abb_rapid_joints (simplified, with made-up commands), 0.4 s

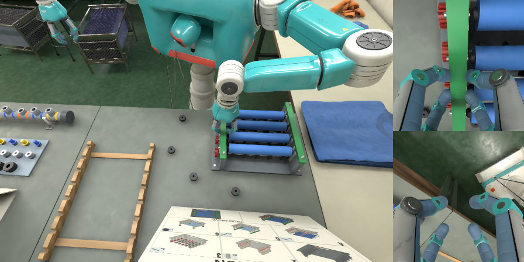R joints 62 116 -50 128 113 -85 -71, 302 -440 1002, 1 -1 -100, -23 97 -1, 40, tips 0 -27 123, 27 0 123, 0 27 123, -27 0 123. L joints 79 69 -80 127 -92 78 -130, 363 240 862, -1 -1 -100, -91 42 1, 26, tips 0 19 122, 20 0 122, 0 -20 123, -20 0 122. Torso joints 383. Base. Camera 753 337 1417, -50 -26 -83, -42 91 -3
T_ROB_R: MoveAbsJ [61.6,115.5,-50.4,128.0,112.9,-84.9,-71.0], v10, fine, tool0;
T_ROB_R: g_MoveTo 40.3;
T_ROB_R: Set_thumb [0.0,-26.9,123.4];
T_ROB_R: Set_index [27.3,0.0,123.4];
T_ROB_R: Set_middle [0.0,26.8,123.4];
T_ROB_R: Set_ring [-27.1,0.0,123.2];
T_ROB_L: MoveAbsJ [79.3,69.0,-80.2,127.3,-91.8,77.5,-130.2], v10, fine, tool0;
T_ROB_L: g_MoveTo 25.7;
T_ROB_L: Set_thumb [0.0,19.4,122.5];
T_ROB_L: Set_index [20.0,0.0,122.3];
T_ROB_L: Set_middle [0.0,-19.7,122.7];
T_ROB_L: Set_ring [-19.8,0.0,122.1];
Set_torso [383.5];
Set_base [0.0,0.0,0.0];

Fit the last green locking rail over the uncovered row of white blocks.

T_ROB_R: g_MoveTo 40.8;
T_ROB_R: Set_thumb [0.0,-27.1,123.4];
T_ROB_R: Set_index [27.6,0.0,123.5];
T_ROB_R: Set_middle [0.0,27.2,123.5];
T_ROB_R: Set_ring [-26.9,0.0,123.4];
T_ROB_L: MoveAbsJ [79.4,69.3,-80.1,127.4,-91.5,77.6,-130.5], v10, fine, tool0;
T_ROB_L: g_MoveTo 27.2;
T_ROB_L: Set_thumb [0.0,21.2,122.6];
T_ROB_L: Set_index [21.7,0.0,122.4];
T_ROB_L: Set_middle [0.0,-21.4,122.8];
T_ROB_L: Set_ring [-21.6,0.0,122.1];
